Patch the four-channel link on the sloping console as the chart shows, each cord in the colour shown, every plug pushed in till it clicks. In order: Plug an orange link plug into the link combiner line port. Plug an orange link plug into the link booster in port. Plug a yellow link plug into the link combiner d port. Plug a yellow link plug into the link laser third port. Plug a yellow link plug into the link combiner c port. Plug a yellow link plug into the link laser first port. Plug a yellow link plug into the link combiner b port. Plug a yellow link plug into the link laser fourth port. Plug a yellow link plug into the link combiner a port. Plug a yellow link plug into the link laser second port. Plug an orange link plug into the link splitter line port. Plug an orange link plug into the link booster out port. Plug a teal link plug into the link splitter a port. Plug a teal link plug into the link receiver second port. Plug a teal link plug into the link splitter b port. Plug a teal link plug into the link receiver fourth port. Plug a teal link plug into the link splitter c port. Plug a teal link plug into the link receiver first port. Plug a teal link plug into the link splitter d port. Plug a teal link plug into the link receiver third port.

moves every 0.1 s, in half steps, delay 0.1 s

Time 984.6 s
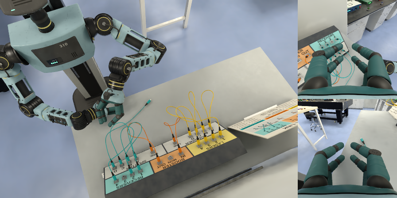C567 R451750353574533558562500421014t519485631i519515631m481515631r481485631e343747346 L453695308474550418405500531020t519518631i519482631m481482631r481518631e505714405

B517556500
B516553500
B514546501
B511536501
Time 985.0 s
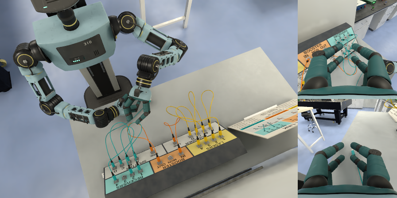C567 R480750355574533558562500421014t519485631i519515631m481515631r481485631e368747349 L483695311473550418405500531020t519518631i519482631m481482631r481518631e530714407

B507524500
B503511500
hold
hold
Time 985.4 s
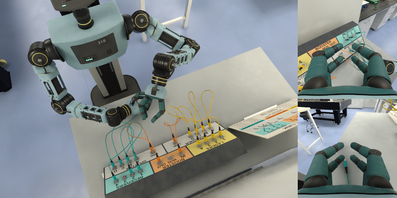C567 R492750357574533559562500422014t519485631i519515631m481515631r481485631e379747350 L495695312473550417405500531020t519518631i519482631m481482631r481518631e542714408

hold
hold
hold
hold
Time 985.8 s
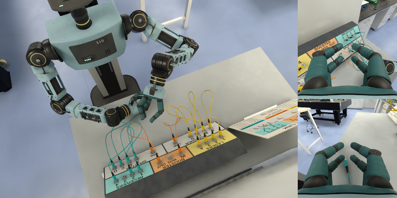C567 R491750357574533559562500422014t519485631i519515631m481515631r481485631e379747350 L494695312473550417405500530020t519518631i519482631m481482631r481518631e541714408

hold
R493512498
R490526497500502500500
R488538496
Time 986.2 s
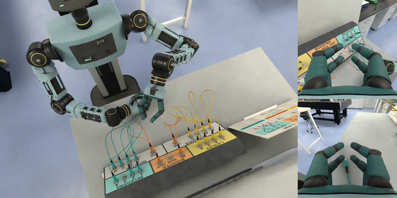C567 R491750357574533559562500422014t519485631i519515631m481515631r481485631e379747350 L494695312474550417405500530020t519518631i519482631m481482631r481518631e541714408

R485538494499502498500
R488528496499502498500
hold
hold
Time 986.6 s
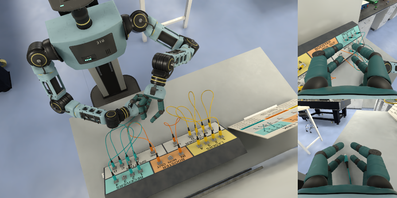C567 R489756356575532558561500421014t519485631i519515631m481515631r481485631e377748352 L494695312473550417405500530020t519518631i519482631m481482631r481518631e541714408

hold
hold
hold
hold
R499512503
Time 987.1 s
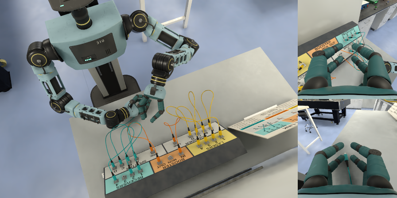C567 R489757355575532557561500421014t519485631i519515631m481515631r481485631e377748352 L494695312473550417405500530020t519518631i519482631m481482631r481518631e541714408

R499526504
R499532504
R499530503
R499524503
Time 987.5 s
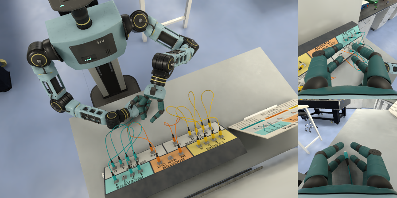C567 R489761356575532558561500421014t519485631i519515631m481515631r481485631e377749353 L494695312474550417405500530020t519518631i519482631m481482631r481518631e541714408

R498520501
R498514501
hold
hold
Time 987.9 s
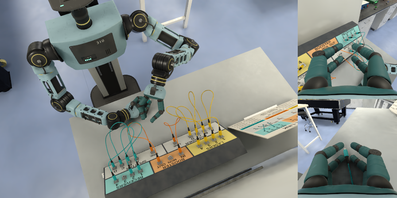C567 R489764356575532558561500421014t519485631i519515631m481515631r481485631e377749354 L494695312474550417405500530020t519518631i519482631m481482631r481518631e541714408

hold
hold
Rm500485494r500516494
hold
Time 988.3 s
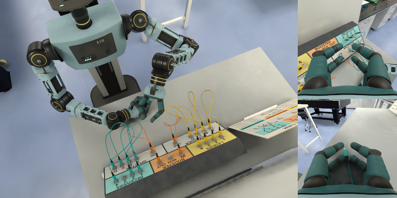C567 R489764356575532557561500421014t519485631i519515631m481515631r481485631e377749354 L494695312474550417405500530020t519518631i519482631m481482631r481518631e541714408

Rm500487494
Rm500491496r499510496
Rr499509496
Rr499509496
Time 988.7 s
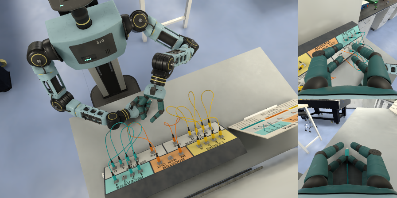C567 R489764356575532558561500421014t519485631i519515631m481509629r481489630e377749354 L494695312474550417405500530020t519518631i519482631m481482631r481518631e541714408

Rr499509496
R498502501r499509496
Rr499509496
Rr498508496
Rr498508497
Rr498508497
Rr498508497
Rr498507497
R498492501r498507497
R498472501501500502500r497507497
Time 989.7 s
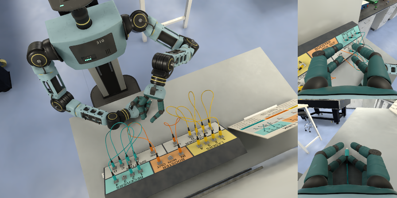C567 R489764356575532557561500421014t519485631i519515631m481508628r481489630e377749354 L494695312473550417405500530020t519518631i519482631m481482631r481518631e541714408

R491442510499502504500
R478412527499508509500r500509496
R464386530498516518500r500511495
R454364514495528527500r500512495
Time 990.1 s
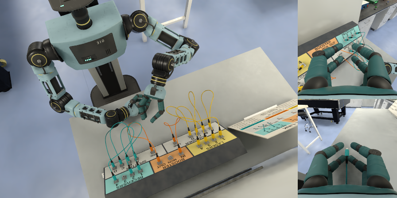C567 R488757357575534556560501420014t519485631i519515631m481508628r481489630e376749352 L494695312473550417405500531020t519518631i519482631m481482631r481518631e541714408

R451350492492538532500r500513494
R451342475490544537500
R451342462488548538500
R451346449488552538500
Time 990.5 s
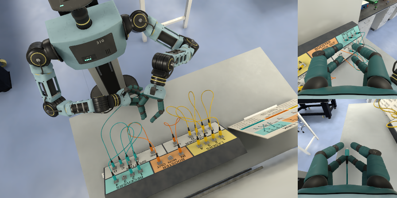C567 R481734357577549541543506410014t519485631i519515631m481508629r481489629e372743344 L494695312473550417405500531020t519518631i519482631m481482631r481518631e541714408

R449356431488558538500
R446370413487566536500
R446390394486572532500
R447412377486578528500e497372431
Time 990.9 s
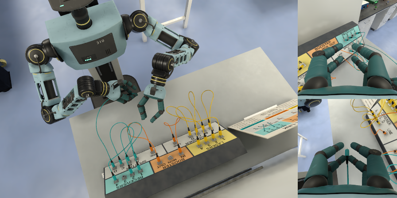C567 R473711346573567513513506401014t519485631i519515631m481508629r481490629e380728330 L494695312474550417405500530020t519518631i519482631m481482631r481518631e541714408

R450432363488582521500e471376440
R451450354491584516500e451380451
R453466347493584511500e453406468
R456478342496584508500
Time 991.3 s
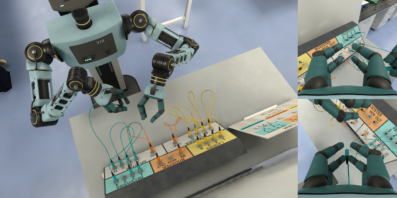C567 R466701327563576483474499403014t519485631i519515631m481509629r481490629e378709320 L494695312473550417405500530020t519518631i519482631m481482631r481518631e541714408

R461490340499584504500
R470506339501582504500
R480530344508574506500
R496558353513564506500
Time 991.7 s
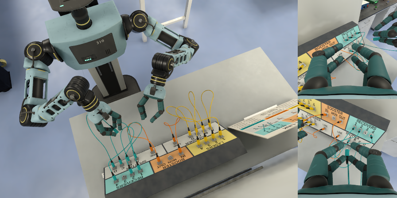C567 R460698301545578457434497425014t519485631i519515631m481509629r481490629e375700317 L494695312474550417405500530020t519518631i519482631m481482631r481518631e541714408

R512584369517552507500
R525604388519540506500e553504507
R527602412517530507500
R522586435515520506500
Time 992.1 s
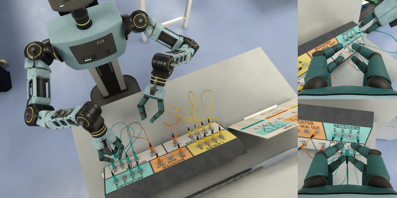C567 R459707277526584452412499452014t519485631i519515631m481509629r481490629e382700318 L494695312474550417405500530020t519518631i519482631m481482631r481518631e541714408

R513560459510512505500
R507534478
hold
hold
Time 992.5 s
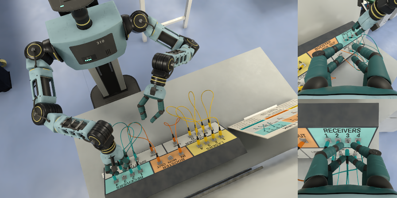C567 R463720267517588457407500462014t519485631i519515631m481509629r481490629e388700319 L494695312474550417405500530020t519518631i519482631m481482631r481518631e542714408

hold
hold
hold
R499504496
R499510490
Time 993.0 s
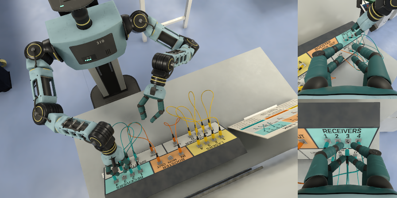C567 R463722266517589457407500463014t519485631i519515631m481509629r481490629e388700319 L494695312474550417405500530020t519518631i519482631m481482631r481518631e542714408

R499516484
R500518483500500500500
R500516483
R502514487
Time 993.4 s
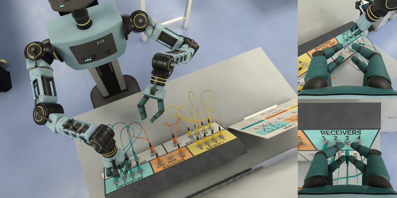C567 R464724264517589457407499463014t519485631i519515631m481509629r481490629e389700320 L494695312474550417405500530020t519518631i519482631m481482631r481518631e541714408

R502512487
R502512489
R504512486
R504514486
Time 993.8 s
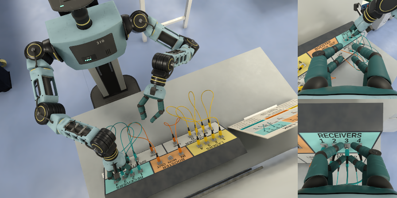C567 R464726262517589457407499463014t519485631i519515631m481509629r481490629e391700320 L494695312474550417405500530020t519518631i519482631m481482631r481518631e542714408

R505516483
R505518483
R502518482
R503518484
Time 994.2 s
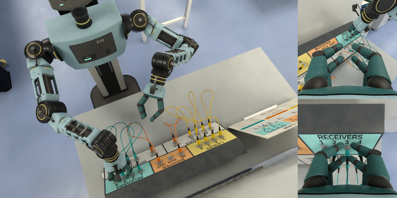C567 R465727260517589457407499463014t519485631i519515631m481509628r481490629e392700320 L494695313474550417405500530020t519518631i519482631m481482631r481518631e541714408

R502514487
R501512489
R498506494
R494498502
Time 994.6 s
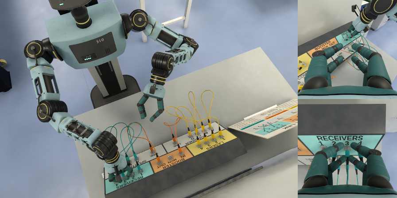C567 R465728260517589457407499462014t519485631i519515631m481509628r481491628e393700321 L494695313474550417405500530020t519518631i519482631m481482631r481518631e541714408

R495498504
hold
hold
hold
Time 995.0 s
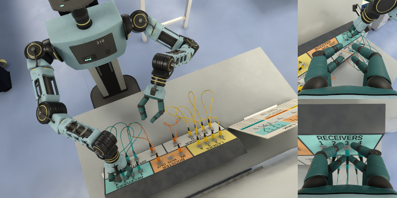C567 R465727260517589457407499463014t519485631i519515631m481509628r481491628e392700320 L494695312473550418405500530020t519518631i519482631m481482631r481518631e541714408

hold
hold
R496498501m500495498r500506498 L498482501t500498500i500504499m500504499r500495499
R495496504m500501500r500500499 L498460501t500491497i500515495m500514495r500485495
R492478513t500498500i500502500m500502500r500498500 L498424501t500497499i500506498m500506498r500494498
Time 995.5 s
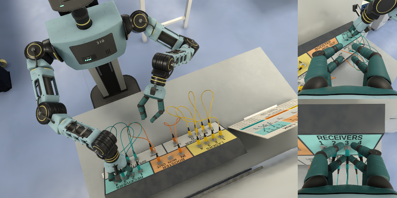C567 R465727260517589457407499463014t519485631i519515631m481509628r481490629e392700320 L494695312474550417405500530020t519518631i519482631m481482631r481518631e542714408

R485456531t500497500m500502500r500498500 L496400501t500490496i500515494m500515494r500485494
R477424555497494499500 L495400504t500503502i500494503m500495503r500506503
R469400574495486498500i500501500m500503501r500497501e453482487 L495418504i500493503r500507503
R461384588490476495500i500501500m500505502r500496501 L497448503
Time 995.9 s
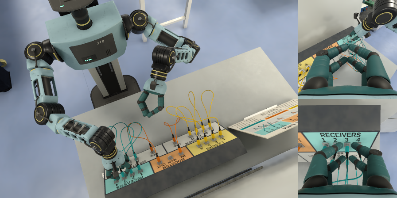C567 R463722264517588457407500462018t519482631i519517631m481511629r481488629e389700319 L494682312473550418405500531000t519510629i519494628m481493628r481507628e541708401

R458378593487468492500m500505502r500496501
R459374590487466492500r500496501
R464368580487470494500m500503501e463454492 Lm500499500
R474362560490478497500r500498501e472416493 Le500500500
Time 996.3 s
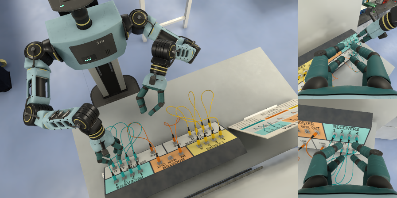C567 R458703278528584454414500449019t519482631i519517631m481516630r481484630e379697317 L494675312473550418405500531013t519515631i519486631m481486631r481514631e540704398

R483362538495486498500e489394498
R490382520e497396503
R495408510e498420507
R498444505e500448506
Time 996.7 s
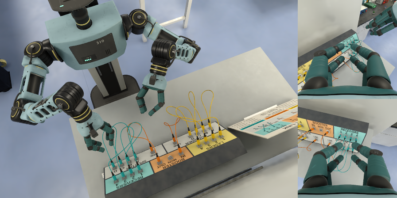C567 R455681285534582453419499441020t519482631i519518631m481517631r481482631e376683317 L494675312473550417405500530013t519515631i519485631m481485631r481514631e540704398

hold
hold
hold
hold
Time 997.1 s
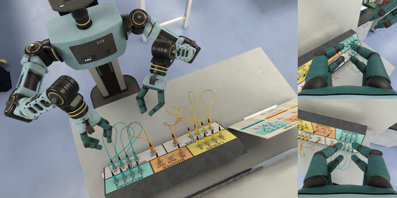C567 R455674285534582453420500440020t519482631i519518631m481518631r481482631e376677317 L494675312473550417405500530013t519515631i519485631m481485631r481514631e540704398

hold
hold
hold
hold
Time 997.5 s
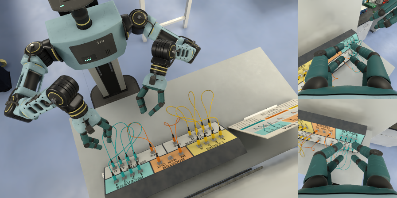C567 R455674285534582453420500440020t519482631i519518631m481518631r481482631e376677317 L494675312474550417405500530013t519515631i519485631m481485631r481514631e540704398

hold
hold
hold
hold
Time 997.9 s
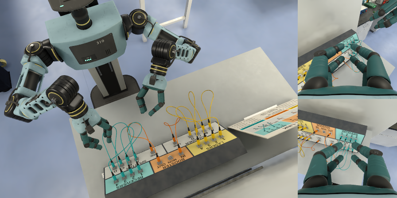C567 R455674285534582453420500440020t519482631i519518631m481518631r481482631e376677317 L494675312474550417405500530013t519515631i519485631m481485631r481514631e540704398

done
